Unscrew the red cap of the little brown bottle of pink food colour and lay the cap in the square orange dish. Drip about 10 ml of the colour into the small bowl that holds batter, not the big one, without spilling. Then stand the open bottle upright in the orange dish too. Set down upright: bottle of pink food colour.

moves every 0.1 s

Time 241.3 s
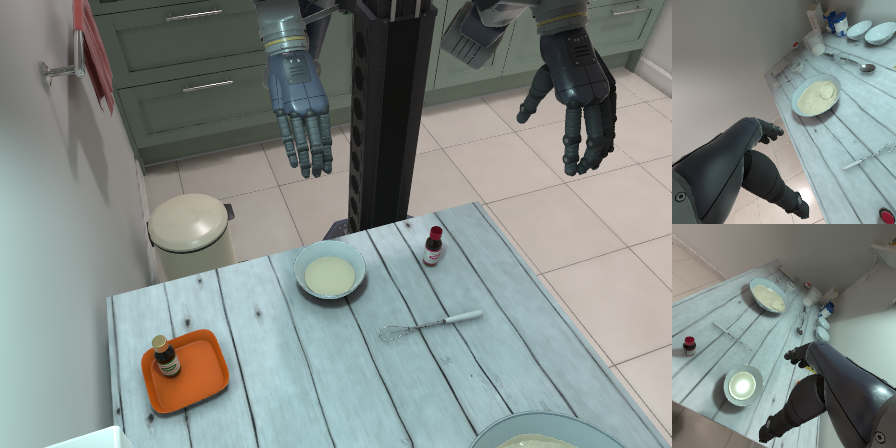C546 R491621411500600500532500405096t515488623i521606624m504606625r487607622l472604602e480631480 L572604391500600500468500595096t515512623i521394624m504394625r487393622l472396602e563607471

R501499501 L501499502
hold
Li501500500r500511501l500502501
Li502500500m501500500r500542494l502524507
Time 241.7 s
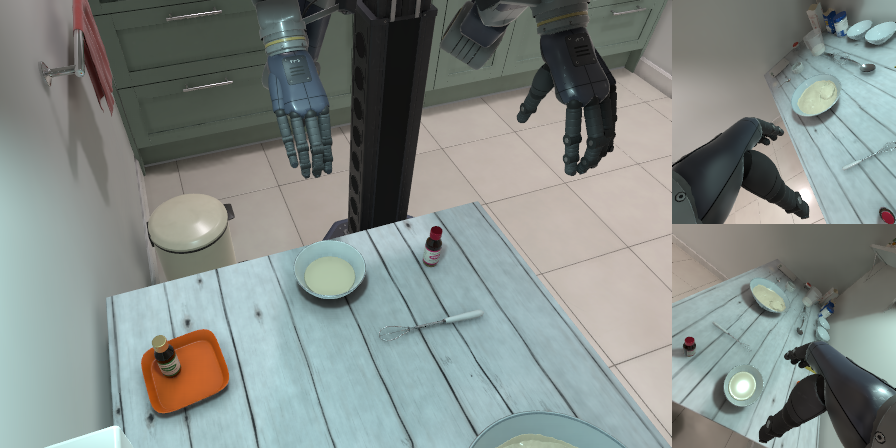C546 R491621411500600500532500405096t515488623i521606624m504606625r487607622l472604602e480631480 L572604391500600500468500595096t515512623i522395624m504394625r487401622l472398603e563607471

Li502500500m502500500r502563467l506554496
Lr503550448l507560468
Ll505537455
L500500501l501510465
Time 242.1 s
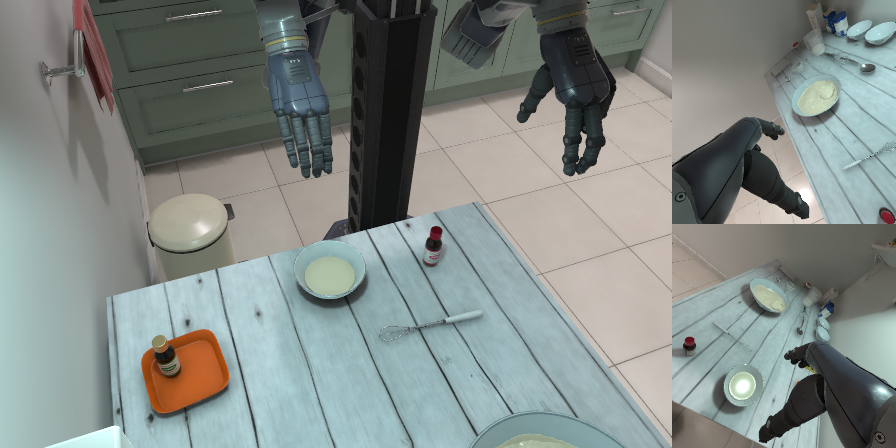C546 R491621411500600500532500405096t515488623i521606624m504606625r487607622l472604602e480631480 L572604391500600500468500595096t515512623i523394624m506394625r490461572l479462570e563607471

Ll500500486
Lr500499495l500499494
hold
Ri501500500r500489501l500498501 Lr500500498
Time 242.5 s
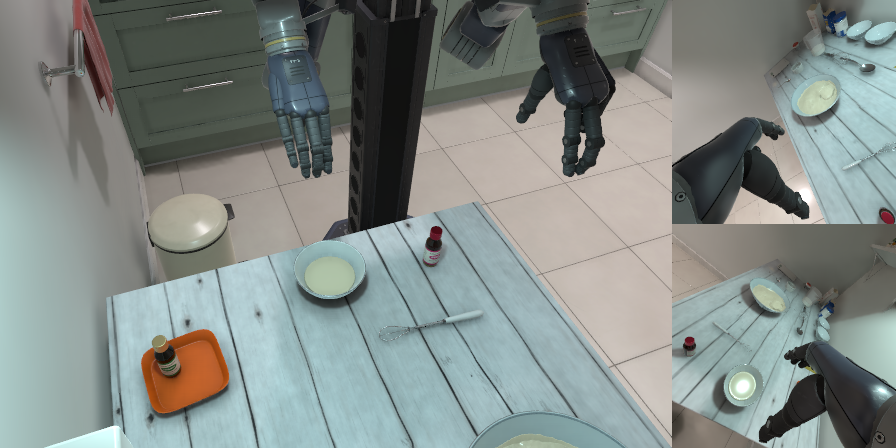C546 R491621411500600500532500405096t515488623i521606624m504606625r487606622l472604602e480631480 L572605391500600500468500595096t515512623i523394624m506394625r490460567l479461560e563607471

Ri502500500m501500500r500458494l502476507 Lr500500499
Ri502500500m502500500r502437467l506446496
Rm502500500r503451448l507440468
Rl505463455
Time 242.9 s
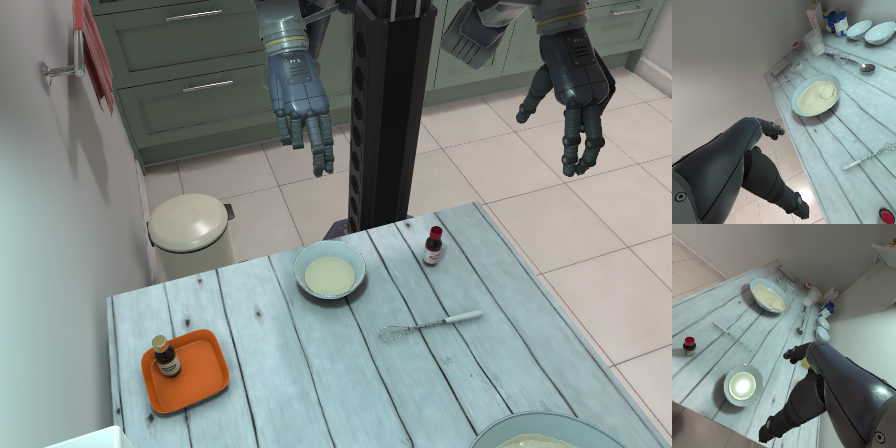C546 R491621411500600500532500405096t515488623i523605624m506606625r490540580l478541586e480631480 L572605391500600500468500595096t515512623i523394624m506394625r490460566l479461560e563607471

Rl501490465
Rl500500486
Rt500501500i500498501m500499500r500500495l500501494 Lt500499500i500502501m500501500
R507501495500501500500t500509501i500488501m500491500 L500508507498499505500t500491501i500512501m500509500
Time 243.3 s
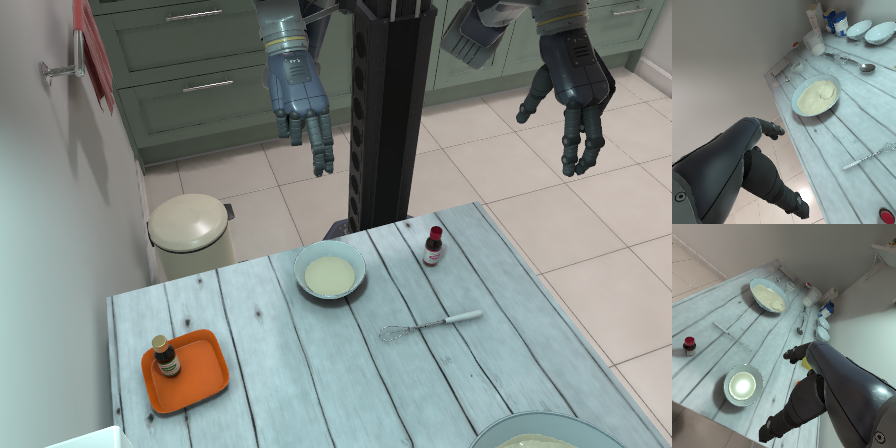C546 R492621411500600500532500405096t515489623i523604625m506605625r490540568l478539561e480631480 L571605391499600500468500595096t515512623i523396625m506395625r490460566l479461560e563607471

R516504483500504500500t500511501i500486501m500488500 L499521514495498512500t500488501i500514501m500512500
R526507472499506500500t500514501i501489500m500488500 L499535522492497519500t500486501i501511500m500512500
R534509464499508500500t500512500i501490500m500488500 L498545528490496525500t500489500i501503499m500512500
R536509463499509500500t500513500i500489500m500488500 L498546529490496525500t500496500i500504500m500505500e528540562
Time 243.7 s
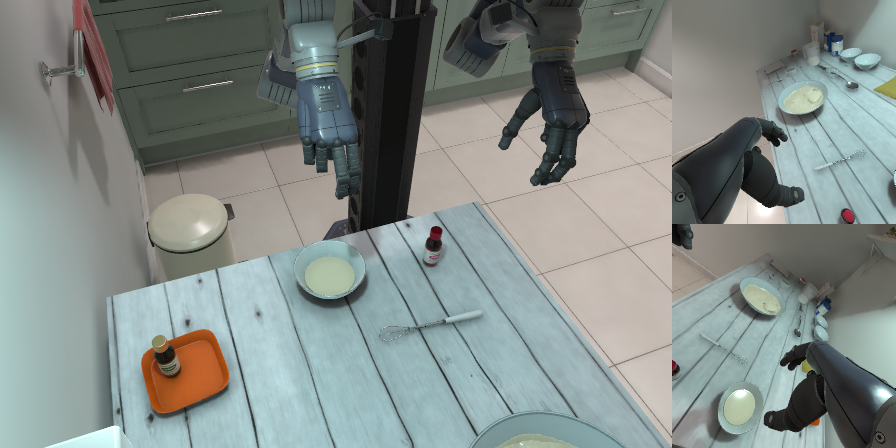C546 R503625397500600501522501402067t515505624i524587626m506589625r490540566l479539560e477630472 L569622401469594487463500593070t515495624i524410625m506411625r490460566l479461560e569622488

R533508469499508500500t500513500i500489500m500488500 L498540526491497521500t500497500i500504500m500505500e536532560
R529508474499507500500t500511500i500491500m500489500 L497536523492497519500t500490500i500506501m500504500r500500499l500500499
R528509482500508500500t501513499i500495499m500494499r500500499l500500499 L498534521492497518500t500495500i500502500m500502500l501500500
R529511494499511500500t500502500i500497500m500496500r500501500l501500500e508500488 L499531519492497517500t501485499i499507500m500507499r500499498l500500498
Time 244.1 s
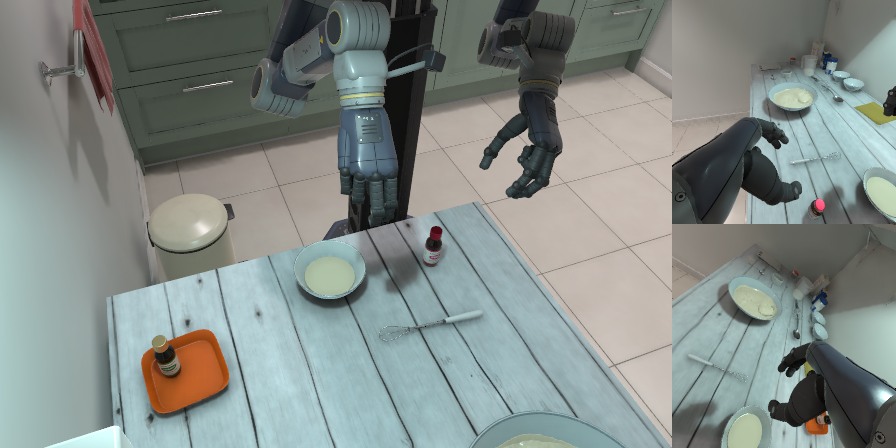C546 R516629386500600501510501400041t516521624i524576625m506577625r490540566l478539559e476627460 L567637410444579474459501591059t515488624i524415626m506415625r490460565l479461559e592634514

R529513503499512500500t500507499i499494499m500495499r500500499e512503496 L499530518492497516500t500504500i500499500m500499500r500500501l500500501e580497538
R529514508499512500500t499497500i500499500m500499500r500500501e514504498 L498531519492497516500i500498500r500500501l500500501e568488533
R530517517500514500500i500501500 L497539521491497518500
R532520527500517500500 L495545523489496520500
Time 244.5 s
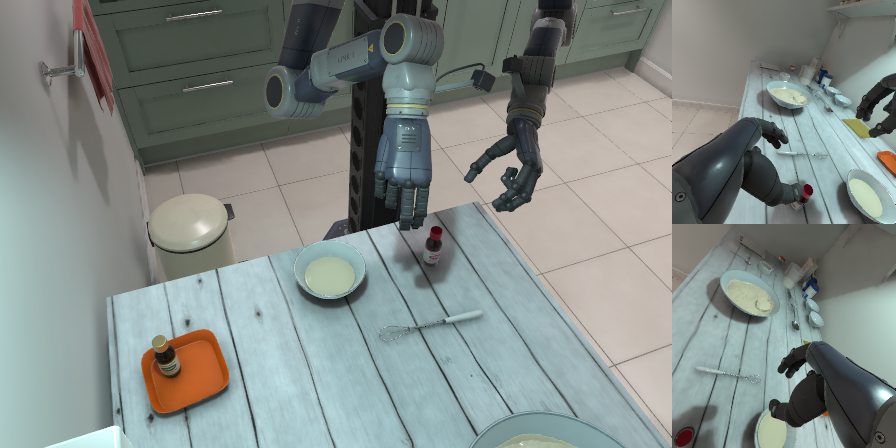C546 R530636391500600500488500401041t515519624i524575625m506575625r490540567l479539560e482629459 L566652417428558462454501589063t515492625i524414626m506414625r490460566l479461560e623630529

R533522536500519500500 L492547521491497519500
R532522543500519500500r500500499 L486544512494499513500
R527524542499517500500 L484538501496500506500
R520526535499514500500e512505516 L487530496
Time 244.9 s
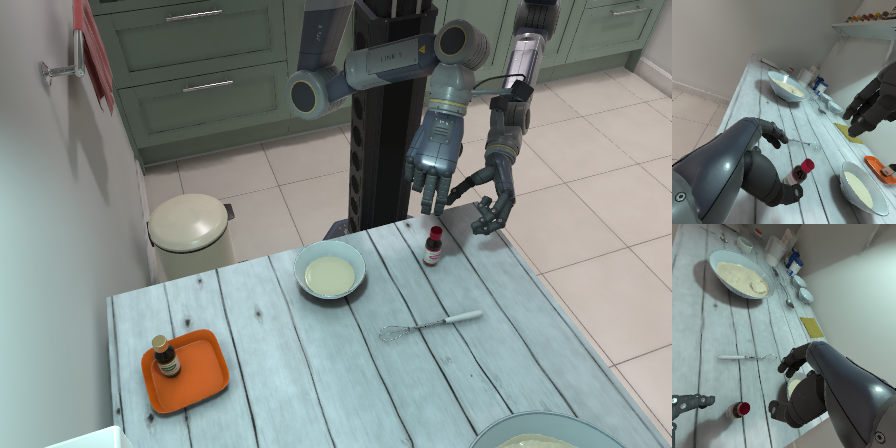C546 R544647409500600499462499407042t515518624i524575625m506575625r490540566l479539560e493632467 L560670421421542456452501588064t515492625i524414626m506414625r490460566l479461560e616629537

R513527525500510500500e507503516 L492519496
R507527513501505500500e506503524 L497508498
R503520505e506502523 L499501501500500500500
R501508502e503501511
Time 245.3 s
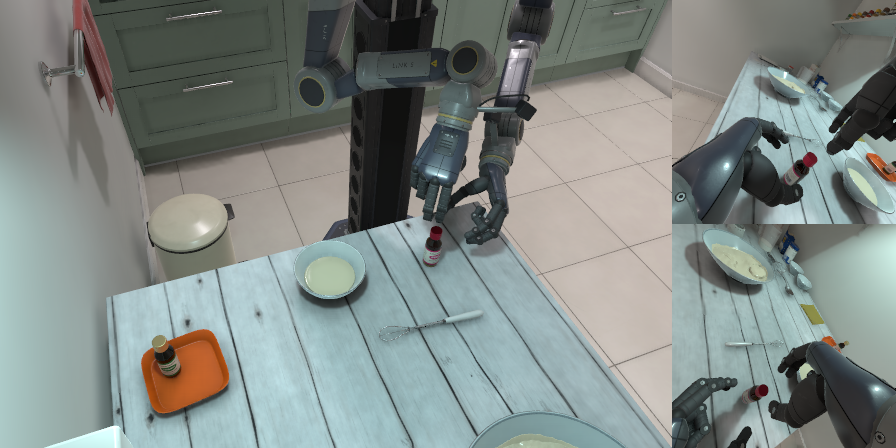C546 R547657414499600500456500410042t515518624i524575625m506576625r490540566l479539560e496634476 L559674420420542456452501588064t515492625i524414626m506414625r490460566l479461560e612630535

Re500501502
hold
hold
hold
hold
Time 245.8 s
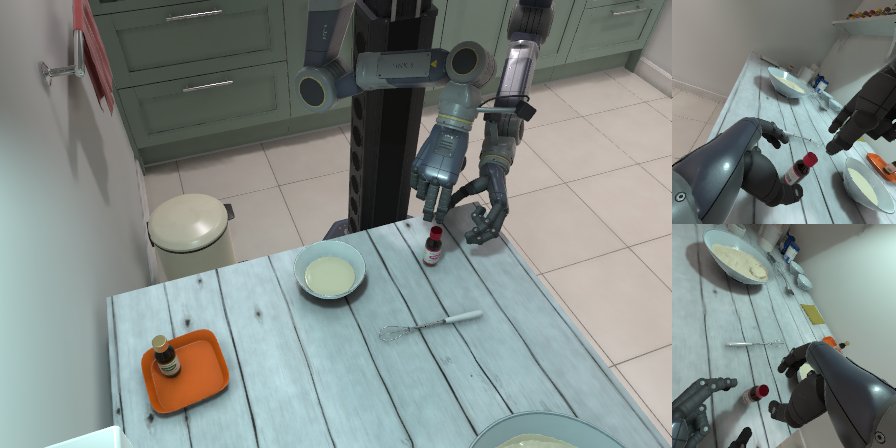C546 R547657414500600500456500410042t515518624i524575625m506576625r490540566l479539560e496634476 L559674420421542456452500588064t515492625i524414626m506414625r490460566l479461560e612631535

R499499502
R499499502 L499499501
hold
L500499501
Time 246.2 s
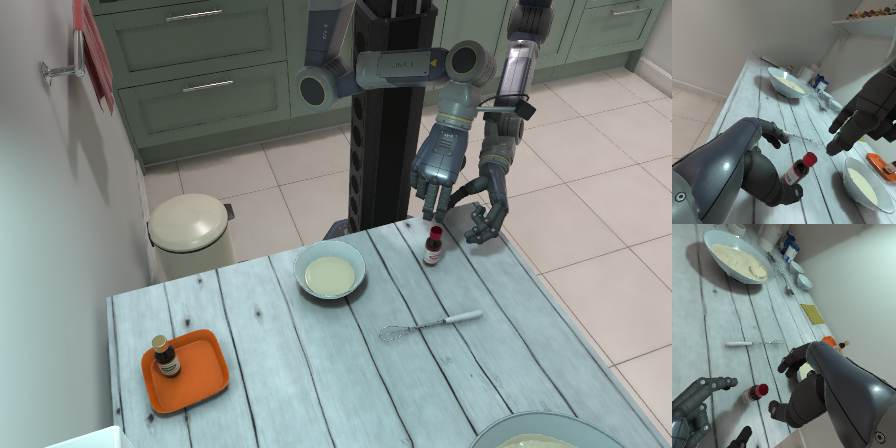C546 R546657414500600500456500410042t515518624i524575625m506576625r490540566l479539560e496634477 L559674420421542456452500588064t515492625i524414626m506414625r490460566l479461560e612631535

hold
R500500501 L499500501t500496500i500503500m500504500
R500503501 L496503498t500495500i500510500m500510500
R500507500 L492507495t500495500m500505500
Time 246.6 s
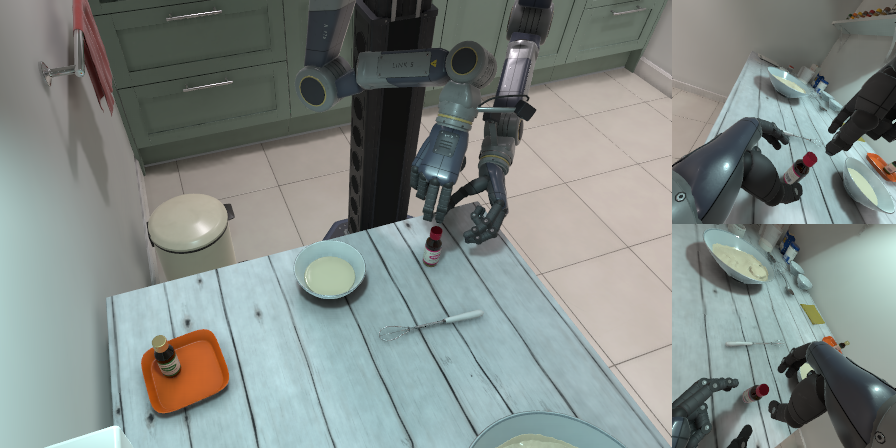C546 R547657414500600500456500410042t515518624i524575625m506576625r490540566l479539560e496634478 L558674420421542456452500588057t515489625i524418626m506418625r490460566l479461560e611631534

R500511500499501499500 L487512493501500500500t500496500i500504500m500505500
R500513500 L484513490t500496500i500502500m500503500
R500513500 L484511490t500496500
R500512499 L485509492t500497500i500503500
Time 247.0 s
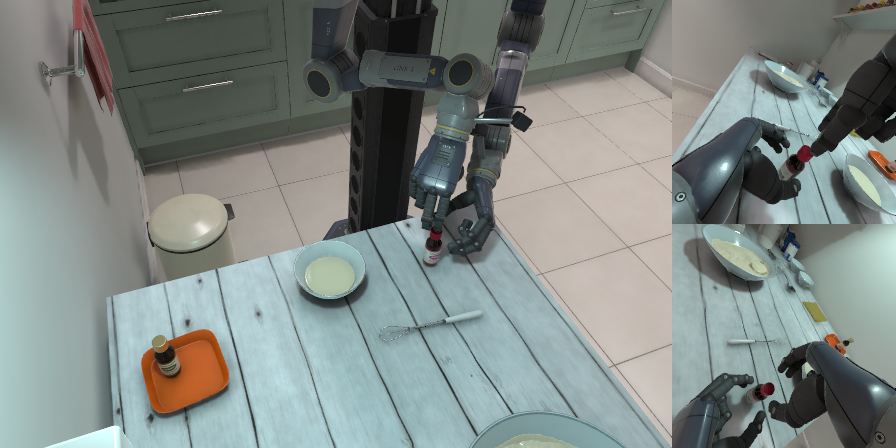C546 R547663414500600500455500410042t515518624i524575625m506576625r490540566l479539560e500634486 L552680416420542457452500588046t515484625i524424626m506423625r490460566l479461560e605633529

R501511499 L487507494t501488498i500507499m500506498r500500498l500500498
R501509500e504499507 L490504495t500499500i500499500m501500500r499500500l501500500
R500504501e504499506 L495502498i500497500l500500501
Re501500502 Lm500497501r500500501l500500501
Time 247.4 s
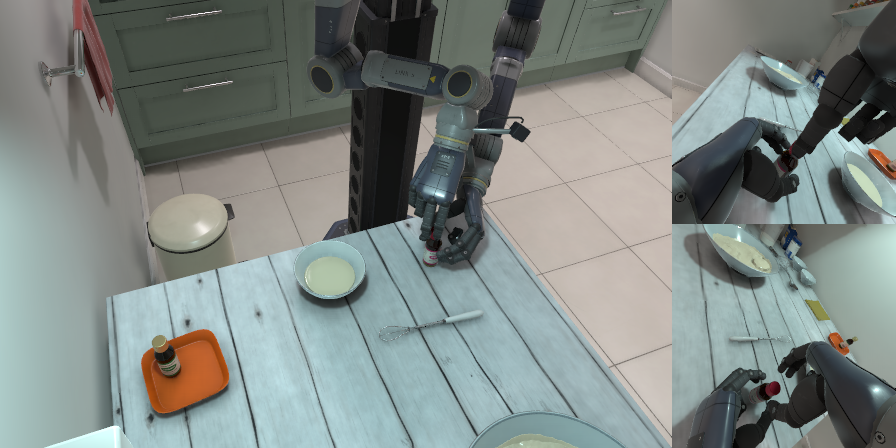C546 R547667413500600500455500410042t515518624i524575625m506576625r490540566l479539560e502634490 L548682413421542456452500588041t515480624i524425626m507425625r490460566l479461560e603633525

hold
hold
R500503501t500502500i500498500m500498500 Lt500495500i500505500m500504500
R500506501t501508499i500496499m500497499l500500499 Lt500487500i500512500m500512500
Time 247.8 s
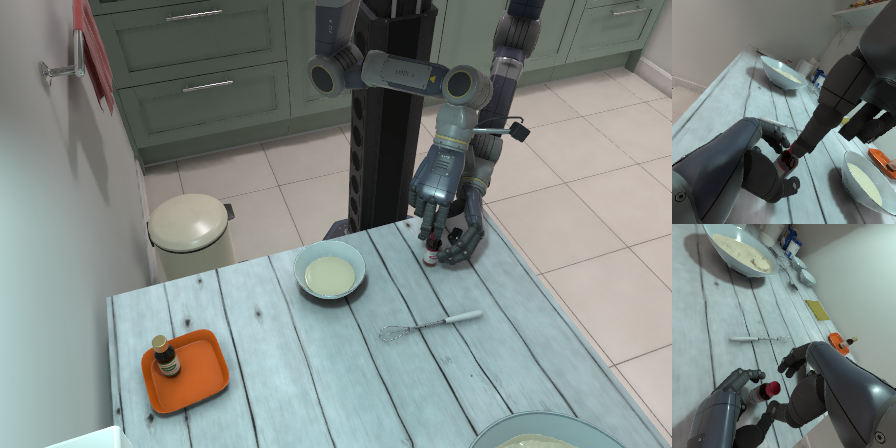C546 R547667413500600499455500410042t515518624i524575625m506575625r490540566l479539560e502634490 L548682413421542457452500588042t515481625i524425626m506425625r490460566l479461560e603633525

R500507501t500502500i500498500m500498500l499500500 Lt500487500i500512500m500512500
R500507501t501510499i500495500m500496500r500500499l500500499 Lt500498500i500503500m500502500
R500507501t500498501i500502501m500501501r499500500l500500501 Lt501487496i499505498m500505497r500500499l500500499
R499507501t500497501i500502501m500501501 Lt503469488i498513495m499513494r500500497l501500497
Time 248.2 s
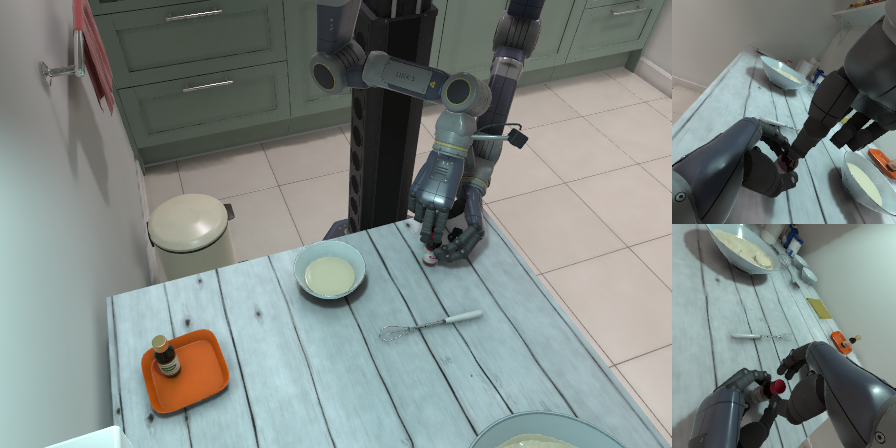C546 R547671413500600500455500410031t516526624i524571625m506572625r490540565l479539559e503633492 L548682413421542457452500588026t515473625i524433625m506432625r490460566l479461560e603633525

R499505501i500502500r500500501 L499501501t505456478i497521492m499521490
R500504501 L500502501t505459479i497522492m499521490r500500497l501499497
L500503501t504462481r500500497l501500497
L500504501i498522492m500522491r500500497l500500498
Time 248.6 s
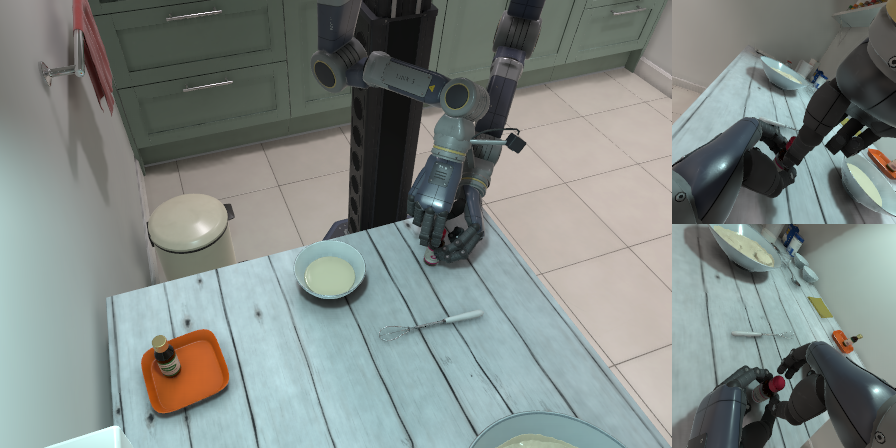C546 R547673413500600499455500410037t515521625i524573625m506574626r490540566l479539560e504633493 L547682413420542456452500588020t516469623i523434625m505433624r490460562l479460556e603633525

Lt504461480i498523491m500523490r500500497l500500498
Lr500500497l500500498
Ll500499498
hold
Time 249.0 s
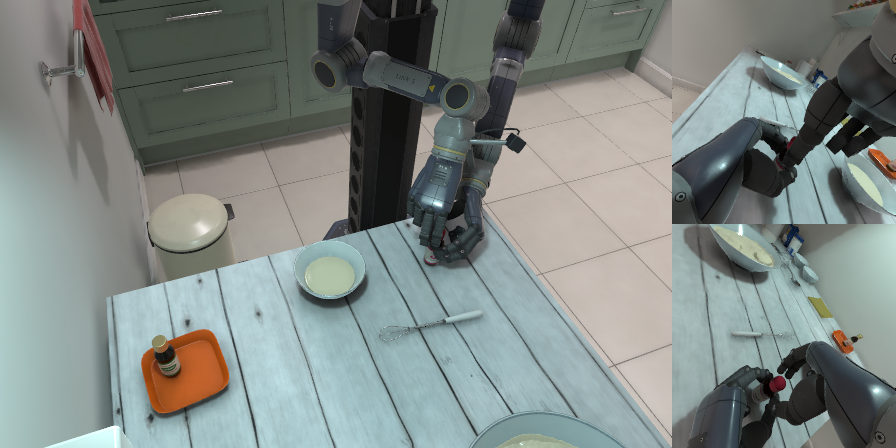C546 R547673413500600499455500410037t515521625i524573625m506574626r490540566l479539560e504633493 L548683413421542456452500588020t517469623i524435625m507433624r490460558l479460553e603633525

R501500500t500506500i500496500m500495500 Lt502461479r500499498l500499498
R503500499i500495500m500494500
R504500499501500501500t500506500i500495500m500494500
Rt500505500i500495500m500494500 Lr499498499l500499499
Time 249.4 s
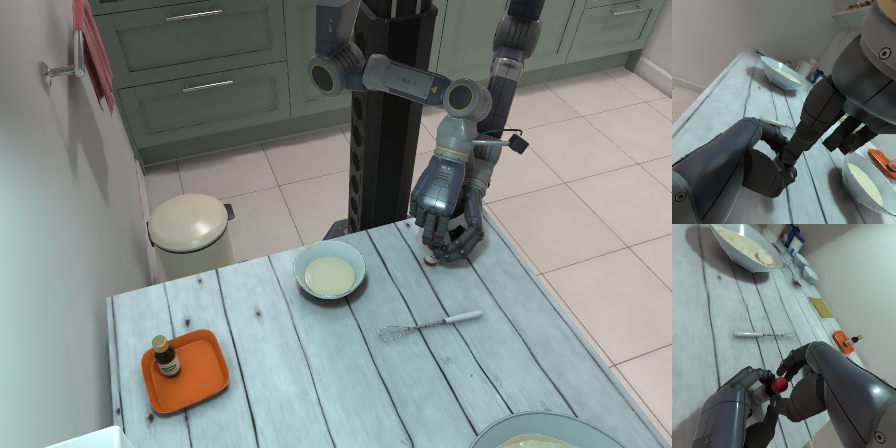C546 R548673413500600500456500410027t515526625i524568625m506568626r490540566l479539560e501634488 L548683413421542456452500588020t517469623i524435625m507433624r491459557l478459551e603633525

Rt500505500i500495500m500494500
Rt500505500i500495500m500494500
R501499501t500505500i500495500m500494500
Rt500500499i500495500m500494500
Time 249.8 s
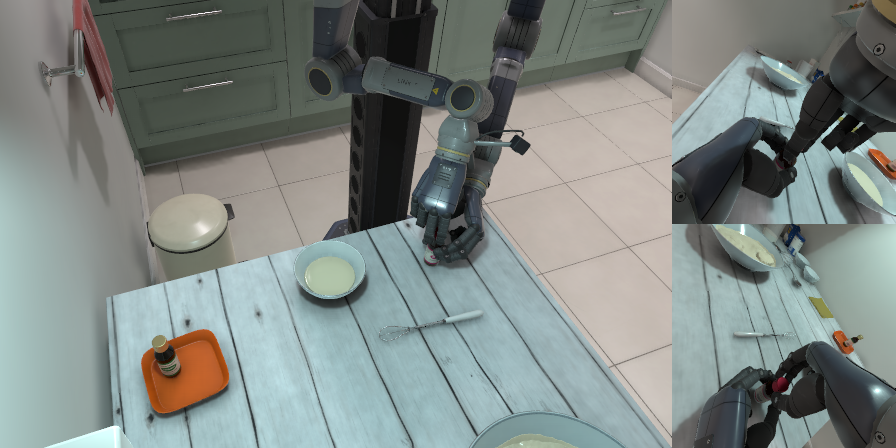C546 R548673413500600500455500410017t515531625i524563626m506561626r490540566l479539560e500634487 L548683413421542456452500588020t517469623i524435625m507433624r490458556l478458551e603633525

Rt501517494i499492497m500492496r500500498l500500498
Rt504534484i497485493m499486491r500500497
Rt506546474i496479490m499480487r500500497l501500497
Rt507543476r500500497l501501497
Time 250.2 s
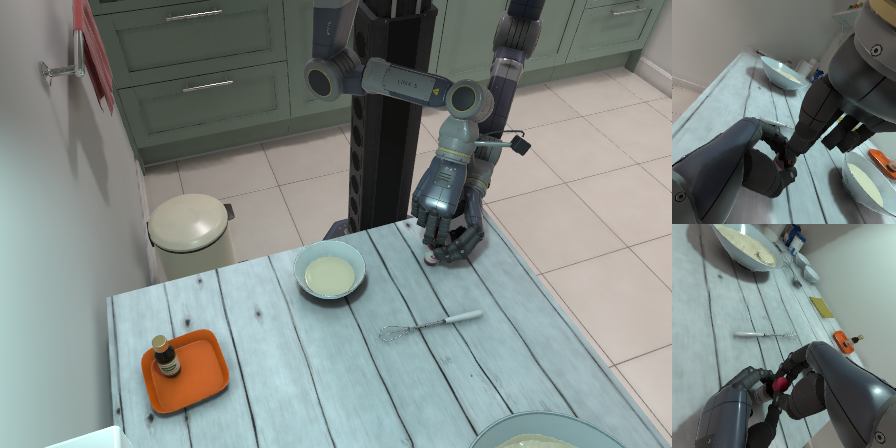C546 R548673413500600501456500410011t514534623i523562625m505558624r490540564l479539558e500634486 L548683413421542456452500588020t517469623i524435625m507433624r490458556l478458551e603634525

Ri497477490m500482490r500500497
Rt507538480i498477490m501486493r500500497l501501498
Rt506539479i498476490r500500497l500500498 Lt501462480i497522492r500499500
Rt503532485i498481493m498489495
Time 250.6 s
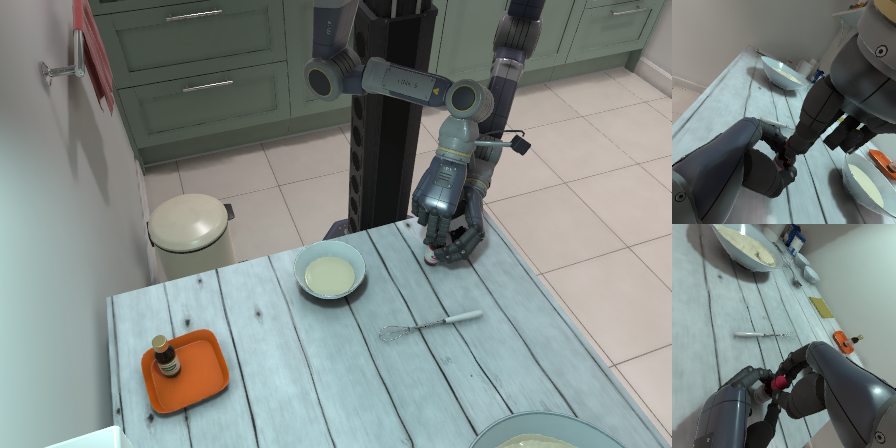C546 R548673413500600500456500410010t516534624i524563625m507556623r490540560l479540555e500634487 L548683413421542456452500588019t517468623i524435625m507433624r490458556l478458551e603634525

Rt501512496i498494498m499496498r500500501l500500501
Rt500499500i498501500m501501500
Rt500498500i498502500m501502500
Rt500498500i499503500m501503500
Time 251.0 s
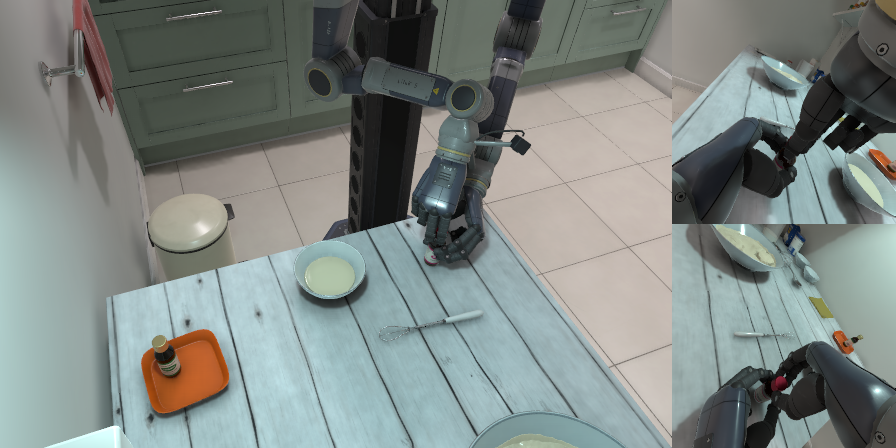C546 R548673413500600500455500410014t516532624i523564625m506557624r490540561l479540555e500634486 L548683413421542456452500588019t517468623i525436625m507433624r490457556l478458551e603634525

Rt499498500i499504500m500504500
Rt500498499m501504500
Rt500499499i499500500
Ri500498500
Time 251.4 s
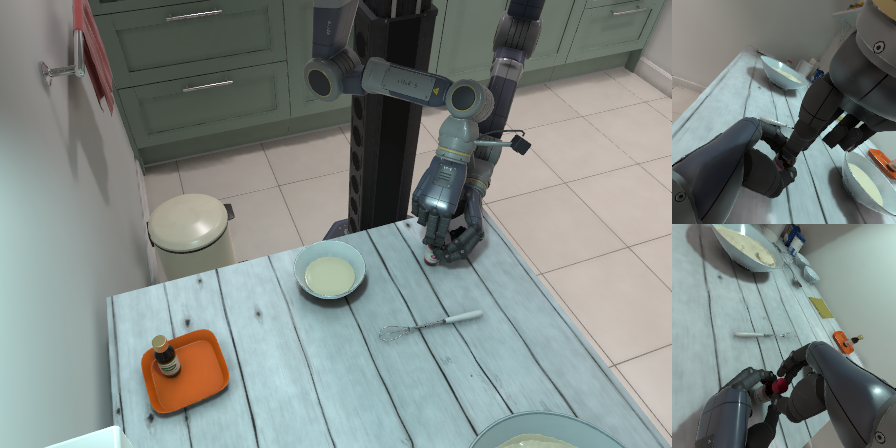C546 R548673413500600500456500410021t516528623i522568625m507562624r490540561l479540555e500634486 L548683413421542456452500588019t517468623i525436625m507433624r490457556l478458551e603633525

R501500500
R503500499 Lt501462481i496519492
hold
hold
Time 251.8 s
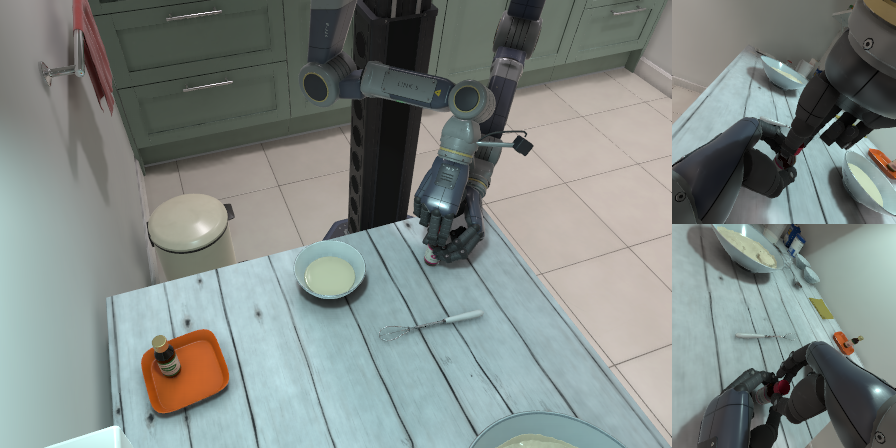C546 R549673412499600500456500410021t515528623i522566625m507562624r490540561l479540555e498634482 L548683413421542456452500588019t517469623i525436624m507433624r490457556l478458551e603633525

Rm499499500
hold
Rt500501501i501496500m499503501r500500505l500499504
Rt500502501i501495500
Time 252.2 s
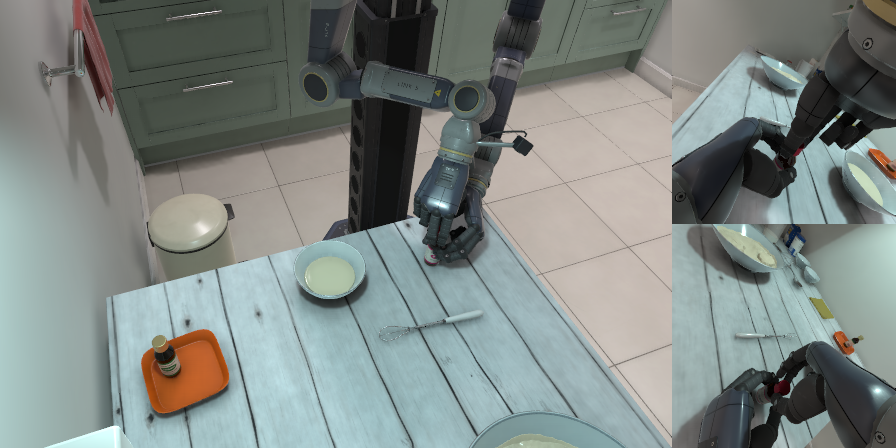C546 R549673412500600500456500410021t515528623i523565626m506563624r490540562l479540556e498634482 L548683413421542456452500588019t516469623i525437624m507434624r490457556l478458551e603633525

Ri501495500
Rt500504500i501495500m500501501
Rt499500500m500501501
Rt501516495i499493497m500493497r500500499l500500499
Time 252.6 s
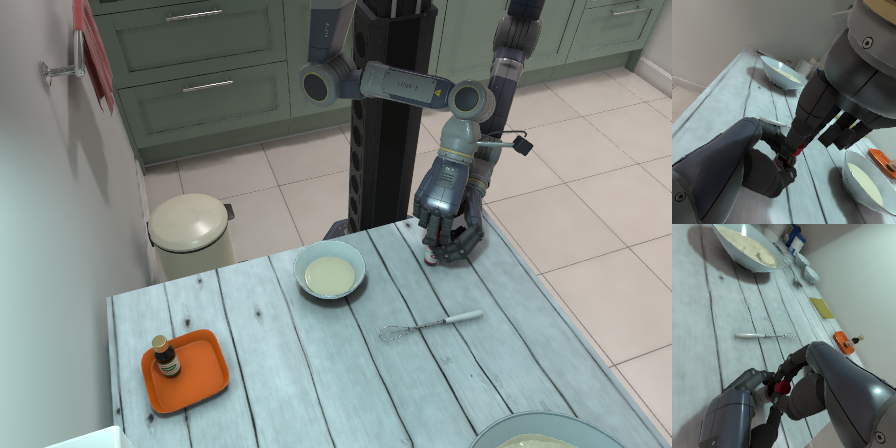C546 R549673412500600500456500410017t515530624i524559626m506566625r490540566l479539559e498634482 L547683413421542456452500588019t516469623i525437624m507434624r490457556l478458551e603633525

Rt503532486i497486493m499485493r500500497l501500497
hold
Rt504532485i497487494m500485493r500500497l501501497
Rt505535482i497486494m500483492r500500497
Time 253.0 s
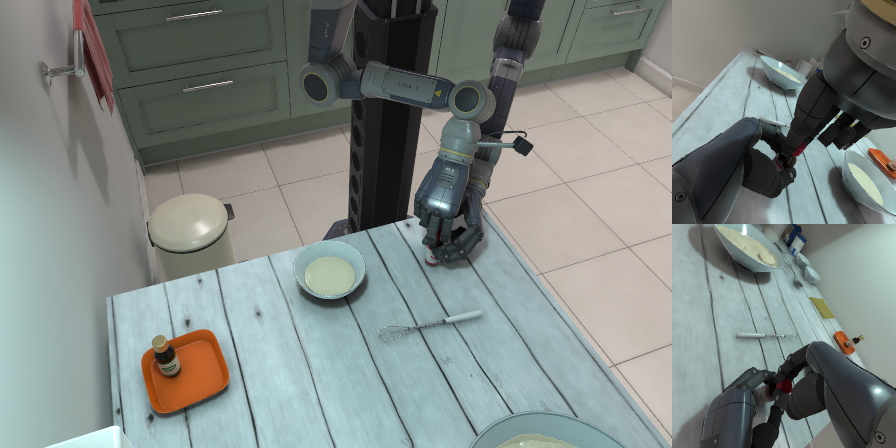C546 R549673412500600501456500410010t516534623i523555623m505563624r490540563l479539556e498634482 L547683413420542457452500588019t516469623i526436624m507433624r490457556l478458551e603634525

Rt505538479i497484493m500480490r500500497l500500498 Lt502463481i495518493m498521490
Rt501534481r500500497l500500498
Rt499527483i497484492m498482491r500500497l500500498
Rt500524485i496480491m497489495l500501498 Lt505460479m497520492
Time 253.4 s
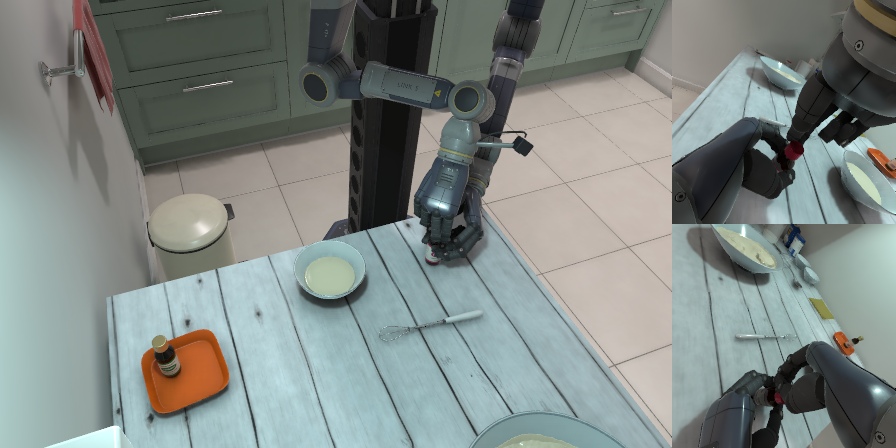C546 R549673412500600500456500410000t520551617i524555624m508551620r491540559l479540554e498634481 L547682414420542456452500588018t513470623i523440623m508435623r490457556l478458551e603633525

Rt500523486m497491496r499501498l500501498
Rt500520488i496479491m497492496
Rt500516492i497480492m498493498l500501499
Rt500511495i498482493m500496499r500501499l500501499
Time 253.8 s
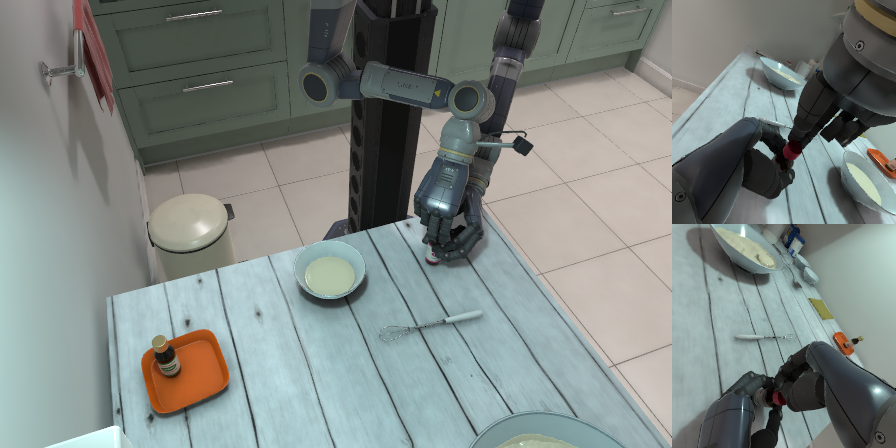C546 R549672412500600500455500410000t519553618i522557626m505549620r490541557l478541552e498634481 L547682413420542456452501588017t513469623i522441623m505435623r490457556l478458551e603633525

Rt499508497i499483494m501498500
R501500503t499506498i498485495m501499500
R501497503t498497501i497492497m500505502r500500501l501499501
R501492503t497481504i499505499m500516503r500499504l501497503
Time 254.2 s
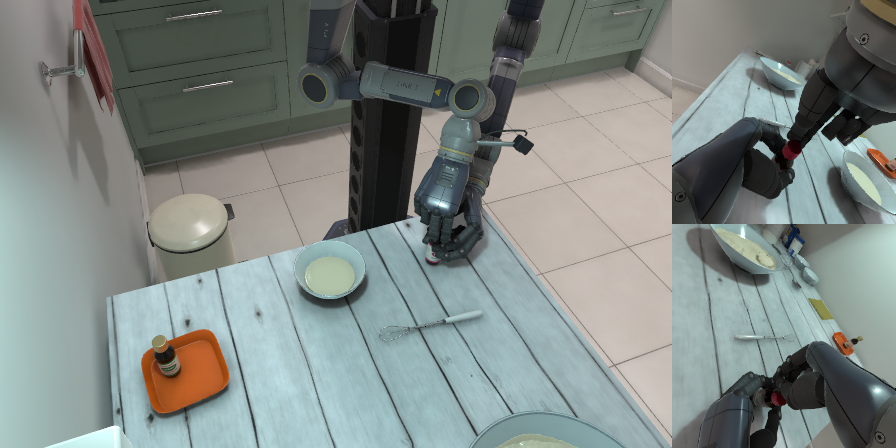C546 R549671412500600500455500410000t519551619i525557626m506550622r490541557l478542551e497634480 L547682413421542456452501588016t513469623i522441623m505434623r490457556l478458551e603633525

R500489504t496470505i500514499m500519503r500499507l501498507
R499488506t496469505i501515500m500518503
R498493508501499499500t496470503i499512500r500500503l500500504 Lt506462480i499511496m500521491
R497497506t497483501i499505500r500500502 Lt505474485i499511496m500516493
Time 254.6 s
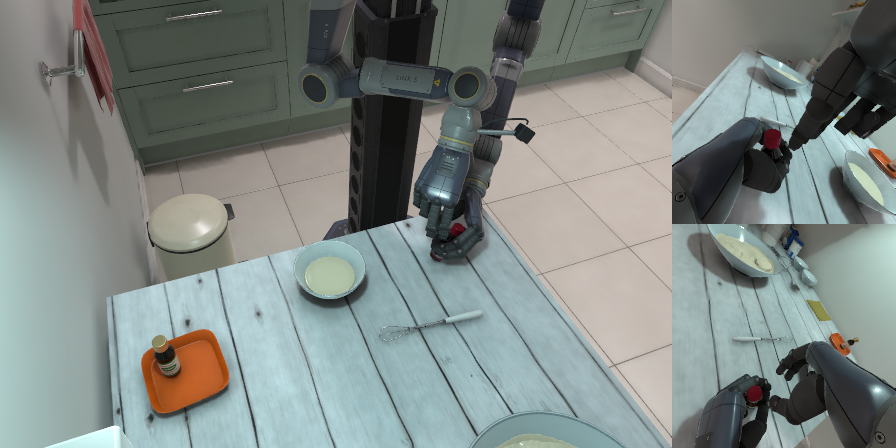C546 R549667413500600501456501410036t515521624i525572625m506572625r490540564l479539558e499634483 L548683413421542456452500588000t516451617i522445622m505446620r490457556l478458550e603634525

R499498504t499498500r500500502l500500502 Lt503482491m501508497
Rt500504500r500500502l500500501 Lt502486495i499511497m501506499
Rt501505500 Lt501491497i499508498m501503500
Lt500496499i500505499m500501500
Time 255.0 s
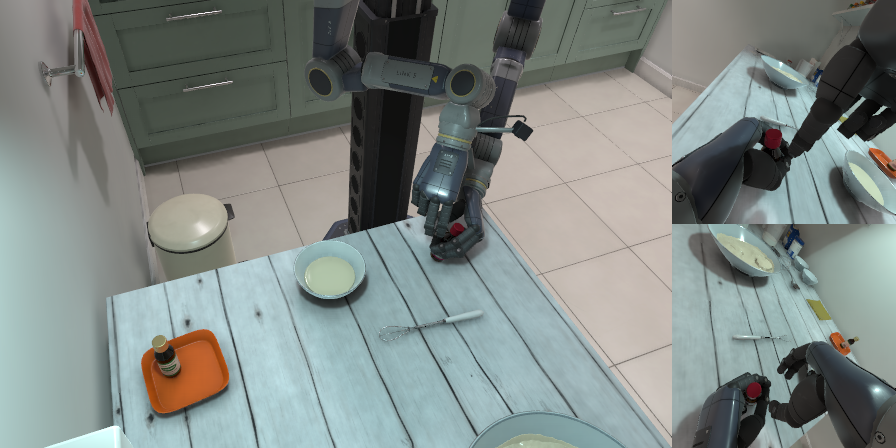C546 R548667414501600501456501410039t515519624i524573625m506573626r490540566l479539560e501634487 L548683413421542457452500588000t516452619i523445623m506447622r490457556l478458550e603634525

R500499501 Lt500501501i500503500m500499501r500500499
R500495501 L499502501500500496500t499503502i500502500m500498502
R500492501 L497502501500500493500t499504502i500500501m500497502r499500500
R499492501 L495501501499500491500t499505503i500499501r500501502l501501502
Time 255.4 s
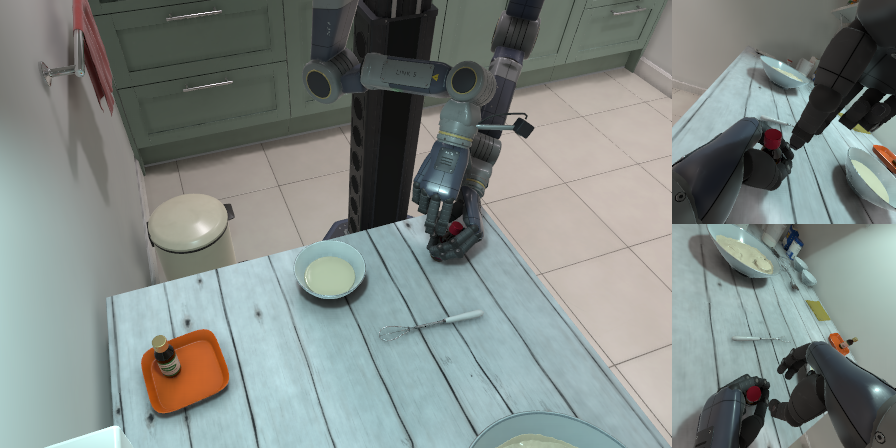C546 R548665414500600501456501410038t515520624i524573625m506573626r490540566l479539560e499634484 L547684413423547457452502588000t515456621i523445624m506445624r490457555l478458550e601633525

R499492501 L494501502499500489500t499513503i501494501m500494501r500503510l501503509
R500493502 L495501501499500488500t500511502m500494501
R500494501 L495501500499500487500t500507501
R500496501 L495501500499500488500i500498500
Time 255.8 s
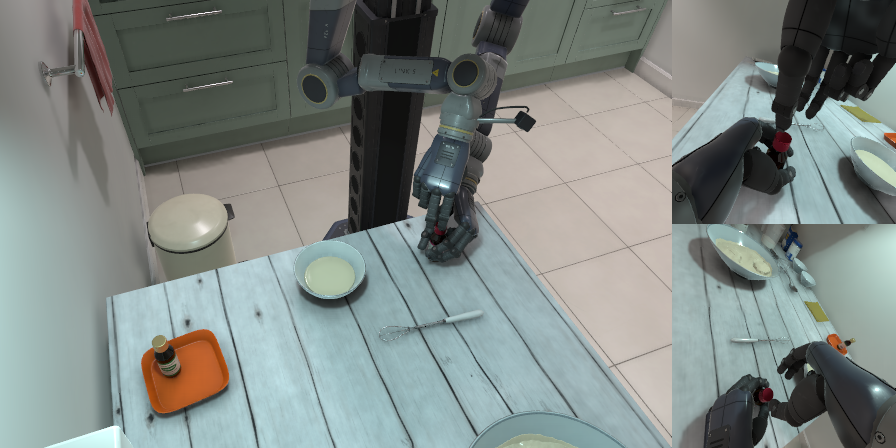C546 R548662414500600500456501410038t515520624i524573625m506573626r490540566l479539560e497634479 L545686414433559456453512588014t515468624i524440625m506439625r490460565l479461559e590632528

L496501500499500490500r500500501
R500499501 L498501501500500494500
L499500501500500498500
hold
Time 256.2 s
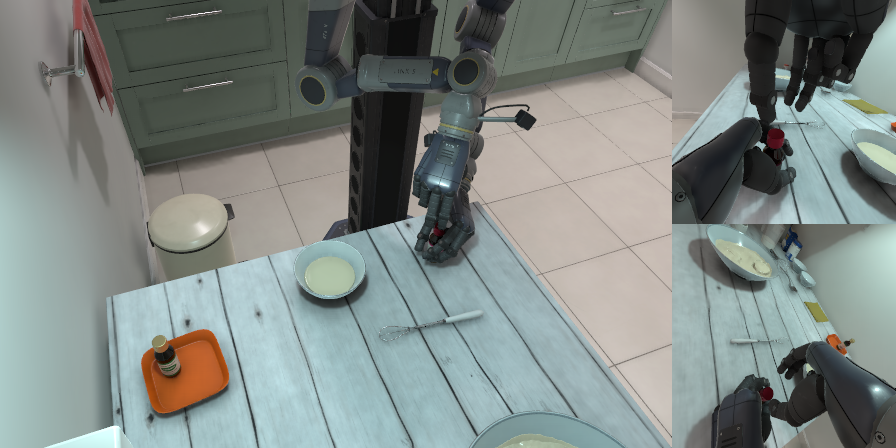C546 R548662414501600501456501410038t515520624i524573625m506573626r490540566l479539560e496634478 L544686413439565456455517588015t515468624i524439625m506438625r490460566l479461559e582630529

L501500501
Lt500502500i500498500m500498500
Lt500510500i500489500m500490500
Lt500515500i500485500m500485500
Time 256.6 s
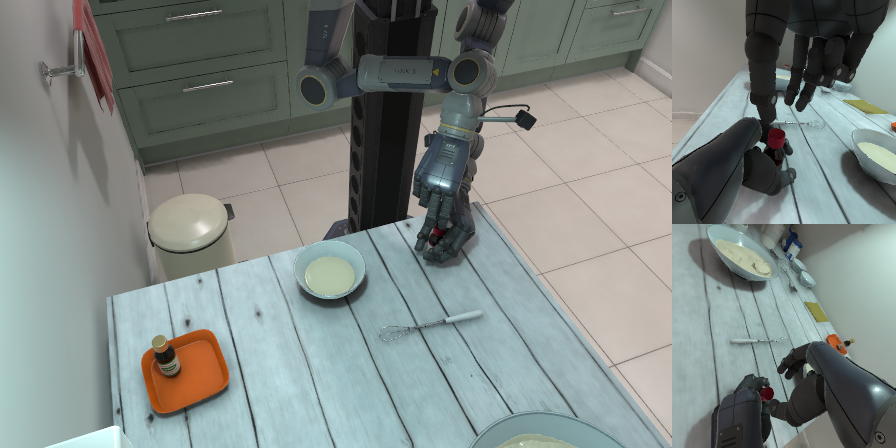C546 R548662414501600501456501410038t515520624i524573625m506573626r490540566l479539560e496634478 L544686413439565456455517588021t515471625i524435625m506435625r490460566l479461559e582630529

hold
Li500494500
hold
hold
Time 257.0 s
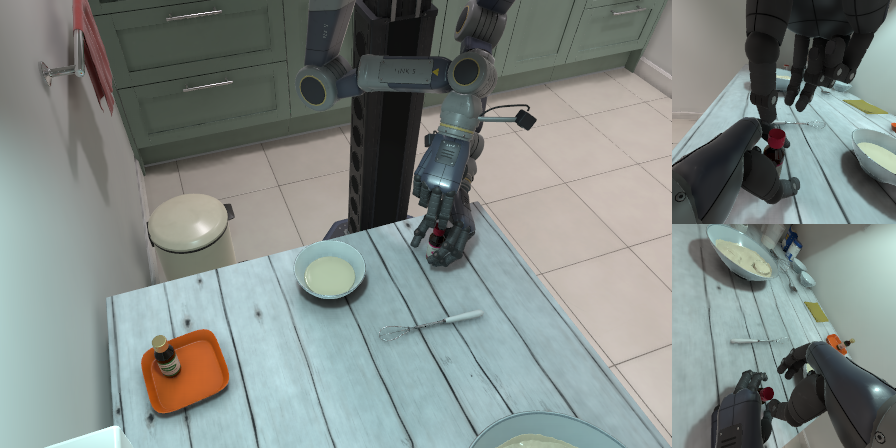C546 R548662414501600501456501410038t515520624i524573625m506573626r490540566l479539560e496634478 L544686413439565456455517588046t515483624i524423625m506423625r490460566l479461559e582630529

hold
hold
R501501501500497500500 L502500502500500502500
R501502501500494500500e514500531 L504499503499500506500
R501503502500490500500e519498544 L505498504498500509500
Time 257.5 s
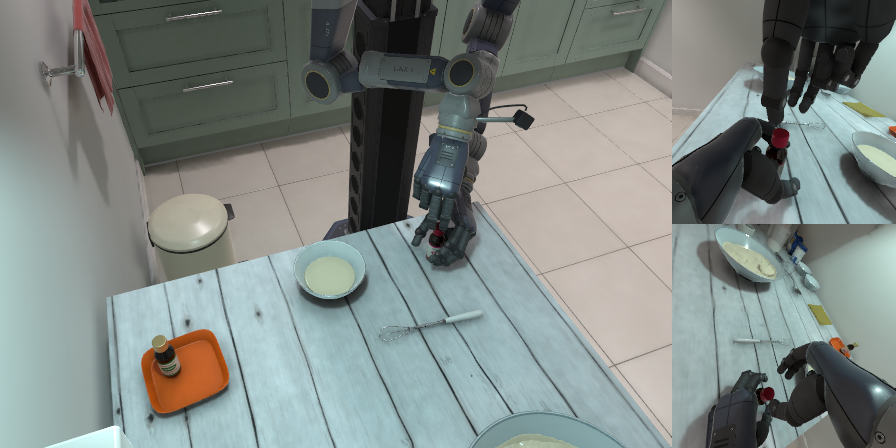C546 R549662414501600501462501408038t515520624i524573625m506573626r490540566l479539560e499634484 L545686414435561455454515587046t515484624i524423625m506423625r490460566l479461559e586631529

R501505504499487500500 L507497504498499512500
R500506503499487501500 L508497504499499513500
R500505502499487501500 L507497503498499512500
R500505502499488500500 L505497502498500512500
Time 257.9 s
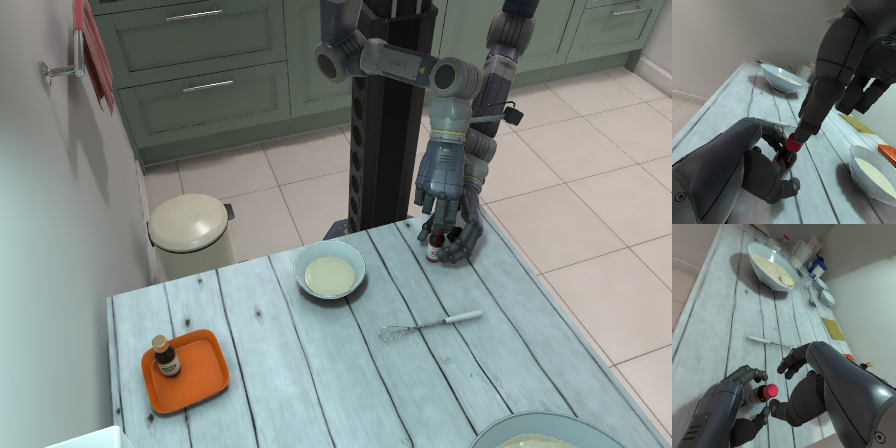C546 R549665415500600500482500402038t515520624i524573625m506573626r490540566l479539560e505632500 L548684415425547453450508586046t515484624i524423625m506423625r490460566l479461559e599633527

R500504503499489500500 L505497503498500512500
R500503502500489500500 L505497504499499512500
R500503502500491500500 L505498504499499510500
R500502502499494500500 L503499503499500507500
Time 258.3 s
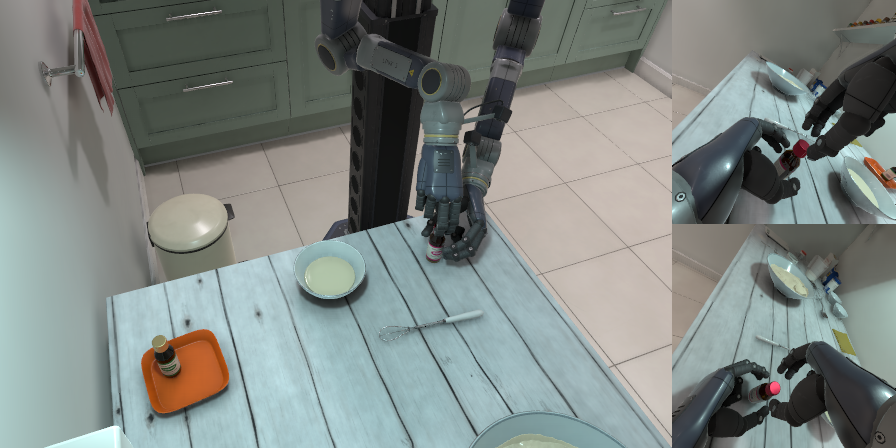C546 R549667416499600500496500400038t515520624i524573625m506573626r490540566l479539560e506630505 L550683416419533451449501586046t515484624i524423625m506423625r490460566l479461559e603633527

L501500502500500504500
hold
hold
R500503501t500502500i500498500m500499500 L500499501499500500500t500497500i500502500m500502500
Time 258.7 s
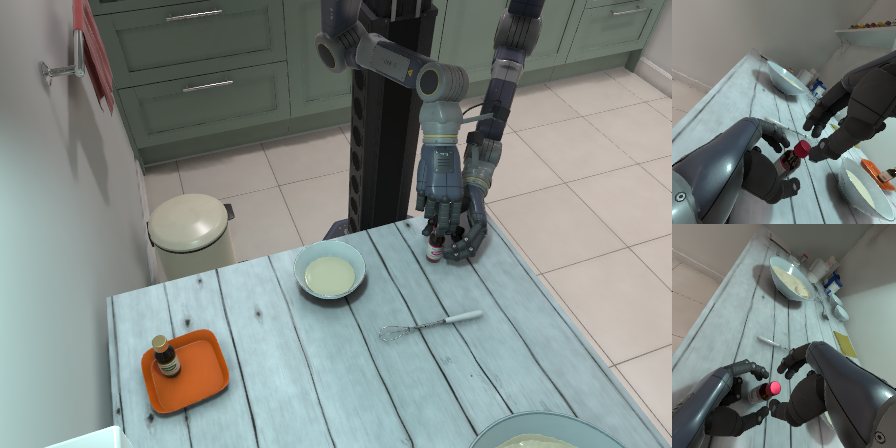C546 R549667416499600499498499400038t515520624i524573625m506573626r490540566l479539560e506630506 L550683416418531451449500586046t515483624i524423625m506423625r490460566l479461559e603633527

R501506501t500504500m500497499 Lt500488500i500511500m500510500
R501507501501500499500t501513498i499494499m500493498r500501498l500500498 L499499501t500487500i500512500m500511500
R500507501t500504499i500498499m500497499r500501500l501500500 Lt500488500i500512500m500512500
R499507501t500497500i500501500m500502500r500500501 Lt501497499i499501500m500500499
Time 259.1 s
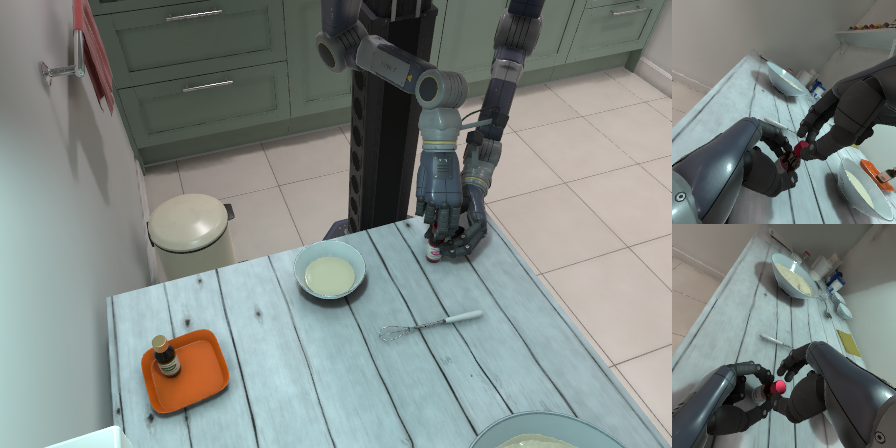C546 R549670416500600501498501400026t515528623i523569624m506568624r490541565l479539559e506629507 L550682416418531451449500586026t515475625i524433626m506433626r490460566l479461559e603633527

R500507501m500504501l500500501 Lt502479493i498508497m500506497r500499498l500499498
R500506501t500496501 L500501500t505463483i497516493m500514492r500500497l501500497
R499504501 L500502500t506458479i497522491m499520491r500500497l501500497
L500503501t505461480r500500497l501499497
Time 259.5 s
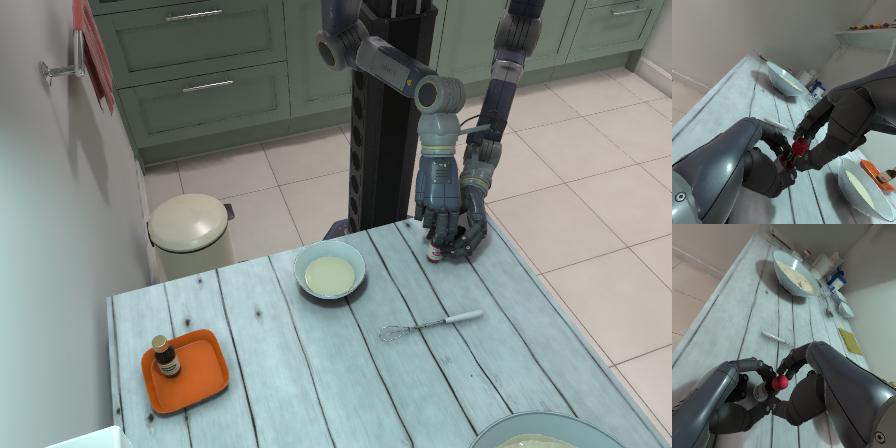C546 R549673416500600501498501400034t515522624i524571625m506571625r490540566l478539560e506629507 L550683416418530451449501586023t516470623i523432625m506433624r490460563l479461556e604633527

R500500501 Lt504460480i497525491m499522491r500500497l501500498
L499504502r500500497l500500498
R500500500 Lt504460479r500499497l500500498
hold
